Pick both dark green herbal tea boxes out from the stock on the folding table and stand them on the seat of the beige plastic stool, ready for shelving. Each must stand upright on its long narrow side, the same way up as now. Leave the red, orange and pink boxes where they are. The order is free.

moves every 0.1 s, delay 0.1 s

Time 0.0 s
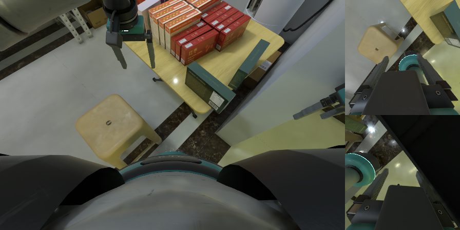C568 R615609291500600500600500503080e616501244 L474591327500600500600500504080e417541292 E499567

hold
R495498495 L509500502500497499500
R488495488 L524500504501491498500
R479490485501504500500 L541500507501486497500
R469484488502510500500 L554501510501482496500
R465479496503516500500 L562501512502479496500
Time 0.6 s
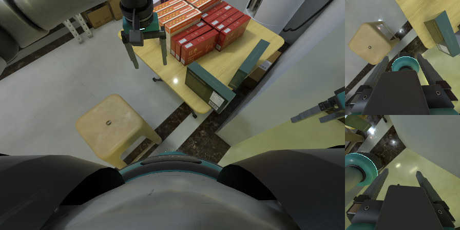C568 R609606287500600501600500498080e614496243 L486591329503600501598496519080e424542296 E499567

R466478507504521500500 L564501512502479496500
R470478516504524499500 L564502512502480496500
R473478523505524499500e496494508 L564503513502482496500e554498509
R477479529506523498500e498498511 L562503512503483496500
R482480532506522498500e500503514 L562503512503484496500
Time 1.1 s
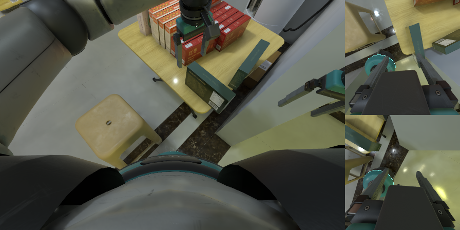C568 R592594293505600509592499461080e610488244 L520593336509599506585489552080e452544304 E499567

R487483529505518498500e500505515 L553503511502487497500
R491487523504513499500e499503513 L540502509502490498500
R494493514502508499500 L522501505501494498500
R498497506 L509500502
hold
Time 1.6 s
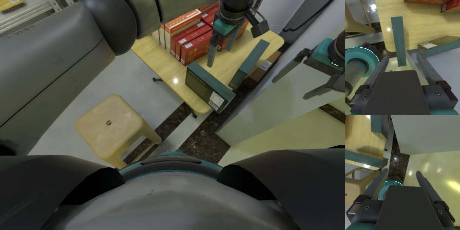C568 R586587305511599513579500439080e610489251 L541594340511599510573485567080e475541303 E499567

hold
hold
R500503500e500503499 L500503501e499503500
R500508500e500509499 L500508500e500509500
R500516500e500516499 L500516500e500516500
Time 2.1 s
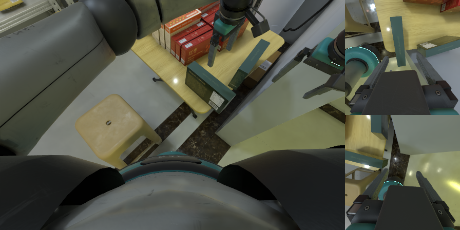C568 R587587305511599514579500439080e610488251 L541594341512599510573484567080e476541303 E499567

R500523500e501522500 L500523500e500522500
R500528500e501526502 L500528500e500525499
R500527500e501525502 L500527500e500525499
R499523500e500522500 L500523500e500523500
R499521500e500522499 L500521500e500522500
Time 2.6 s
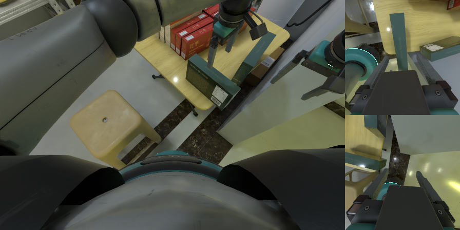C568 R587589305511599513579500439080e610489251 L541596341511599510573485567080e476541302 E499567

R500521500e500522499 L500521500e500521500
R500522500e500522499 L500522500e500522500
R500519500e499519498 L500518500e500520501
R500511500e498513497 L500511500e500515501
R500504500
